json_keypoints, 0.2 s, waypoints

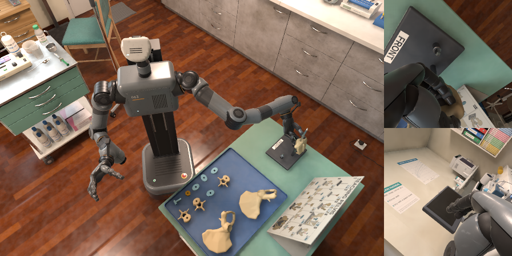R 570 -193 397, 81 56 17, 54 -83 17, 96, tips 17 -13 122, 29 106 123, 6 107 125, -18 107 121. L 362 774 154, 94 34 3, -7 11 99, 21, tips 16 -24 124, 25 -59 124, 6 -63 123, -14 -43 56. Base. Camera 1037 109 1389, -57 6 -82, 15 99 -3
{"right": {"points": [473.0, -260.0, 376.6, 539.2, -144.7, 387.1, 601.3, -240.6, 407.0], "thumb": [16.8, -12.7, 121.9], "index": [29.1, 106.0, 123.5], "middle": [5.6, 107.0, 124.6], "ring": [-18.0, 106.8, 121.1]}, "left": {"points": [249.5, 732.8, 150.8, 360.9, 775.9, 174.6, 363.8, 771.3, 134.3], "thumb": [16.3, -24.2, 123.7], "index": [24.6, -59.5, 124.0], "middle": [5.6, -63.3, 122.9], "ring": [-13.6, -43.0, 56.2]}, "base": [0.0, 0.0, 0.000]}

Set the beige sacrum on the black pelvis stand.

{"right": {"points": [474.4, -258.5, 376.4, 540.6, -143.3, 386.7, 602.7, -239.2, 406.6]}, "left": {"points": [251.6, 731.6, 145.2, 363.5, 773.8, 161.1, 365.4, 770.6, 135.4], "thumb": [22.0, -62.0, 108.1], "index": [23.0, -42.8, 116.7], "middle": [5.6, -54.2, 119.1], "ring": [-13.4, -42.6, 56.5]}, "base": [0.2, 0.0, 0.000]}
